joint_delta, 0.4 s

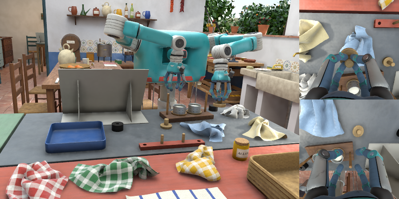R joints 96 51 -86 116 -81 77 43, 382 -131 185, -1 0 -100, -76 -65 0, 46, tips 0 -29 123, 30 0 123, 0 30 123, -30 0 123. L joints 92 31 -84 86 -97 73 26, 519 41 160, 24 -6 -97, 63 -75 20, 16, tips 0 13 123, 13 0 123, 0 -17 123, -17 0 122. Torso joints 475. Base. Camera 1489 -644 452, -91 32 -26, 32 95 4

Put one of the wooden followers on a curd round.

R459541483446479488399499t500500499i500500499m500500501r499500501 L532519499671494524658485t500489494i485500492m499516492r515500492 B500500500
